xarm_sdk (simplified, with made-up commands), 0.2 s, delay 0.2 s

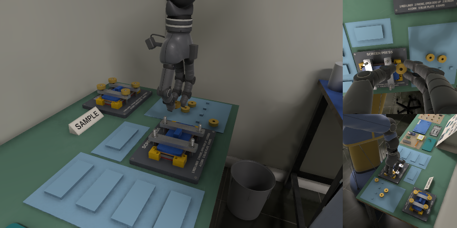R 567 65 894, 0 0 -100, 51 -86 0, 17, tips 0 -20 176, 15 19 178, -15 20 178. Camera 114 341 1157, 75 -44 -50, -49 -87 4
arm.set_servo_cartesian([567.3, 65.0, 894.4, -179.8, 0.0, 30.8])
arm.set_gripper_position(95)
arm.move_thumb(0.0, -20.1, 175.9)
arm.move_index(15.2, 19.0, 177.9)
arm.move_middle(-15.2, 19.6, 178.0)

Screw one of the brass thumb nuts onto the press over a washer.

arm.set_servo_cartesian([532.0, 116.0, 898.6, -179.5, -0.3, 77.7])
arm.set_gripper_position(13)
arm.move_thumb(0.0, -9.7, 171.7)
arm.move_index(15.2, 10.4, 175.0)
arm.move_middle(-15.2, 10.1, 174.5)
